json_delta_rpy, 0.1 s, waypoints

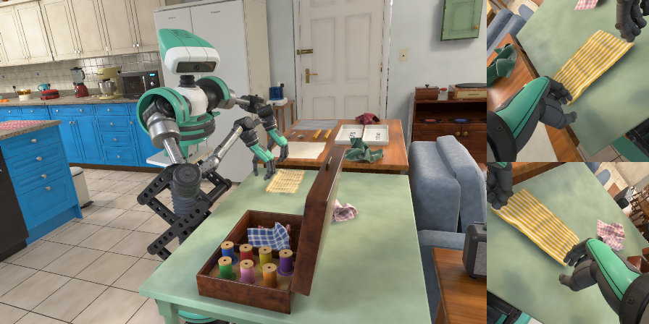R 377 -51 70, -24 -1 -97, 96 13 -24, 25, tips 15 26 124, 21 67 125, 4 67 125, -12 67 122, -28 70 109. L 371 152 68, -29 0 -96, -94 17 28, 25, tips 15 -27 124, 21 -67 125, 4 -67 125, -12 -67 122, -27 -70 109. Base. Camera 812 -1269 564, -37 87 -32, 93 36 -9

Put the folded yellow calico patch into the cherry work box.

{"right": {"position": {"x": 5.1, "y": 2.0, "z": 5.9}, "rotation": {"roll": 0.7, "pitch": -0.9, "yaw": 4.3}, "grip": 0.48, "thumb": {"thumb_x": 0.0, "thumb_y": -11.3, "thumb_z": 0.0}, "index": {"index_x": 0.0, "index_y": 11.5, "index_z": 0.0}, "middle": {"middle_x": 0.0, "middle_y": 11.7, "middle_z": 0.0}, "ring": {"ring_x": 0.0, "ring_y": 11.8, "ring_z": 0.0}, "little": {"little_x": 0.0, "little_y": 10.5, "little_z": 0.0}}, "left": {"position": {"x": 6.4, "y": 3.3, "z": 10.0}, "rotation": {"roll": 0.0, "pitch": 0.0, "yaw": 0.1}, "grip": 0.48, "thumb": {"thumb_x": 0.0, "thumb_y": 11.5, "thumb_z": 0.0}, "index": {"index_x": 0.0, "index_y": -11.7, "index_z": 0.0}, "middle": {"middle_x": 0.0, "middle_y": -11.7, "middle_z": 0.0}, "ring": {"ring_x": 0.0, "ring_y": -11.8, "ring_z": 0.0}, "little": {"little_x": 0.0, "little_y": -10.5, "little_z": 0.0}}, "base": {"forward": 0.0, "left": -0.1, "turn_left": 0.0}}
